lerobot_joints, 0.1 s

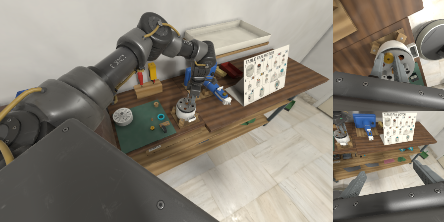R joints 8 82 28 139 -66 2 -92, 450 -379 440, 72 42 -56, 66 -66 35, 110. L joints 95 11 -127 62 -60 20 -105, 640 202 145, 0 0 -100, -94 -33 0, 23. Torso joints 824. Base. Head 33 52. Camera 114 41 713, 52 34 -79, 54 -84 0
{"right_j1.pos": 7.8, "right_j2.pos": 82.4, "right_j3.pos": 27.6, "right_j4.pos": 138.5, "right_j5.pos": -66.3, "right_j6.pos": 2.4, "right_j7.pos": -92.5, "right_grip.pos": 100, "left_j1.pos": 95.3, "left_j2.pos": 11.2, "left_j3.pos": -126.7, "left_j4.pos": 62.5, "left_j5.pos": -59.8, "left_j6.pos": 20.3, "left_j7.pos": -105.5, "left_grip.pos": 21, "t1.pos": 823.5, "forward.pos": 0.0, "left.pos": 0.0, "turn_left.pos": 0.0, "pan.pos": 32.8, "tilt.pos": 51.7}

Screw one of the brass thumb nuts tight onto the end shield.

{"right_j1.pos": 8.0, "right_j2.pos": 82.8, "right_j3.pos": 27.5, "right_j4.pos": 138.4, "right_j5.pos": -66.1, "right_j6.pos": 2.6, "right_j7.pos": -92.3, "right_grip.pos": 100, "left_j1.pos": 96.0, "left_j2.pos": 11.0, "left_j3.pos": -128.3, "left_j4.pos": 63.1, "left_j5.pos": -58.5, "left_j6.pos": 21.2, "left_j7.pos": -133.4, "left_grip.pos": 0, "t1.pos": 821.6, "forward.pos": 0.1, "left.pos": 0.0, "turn_left.pos": 0.0, "pan.pos": 32.7, "tilt.pos": 51.7}
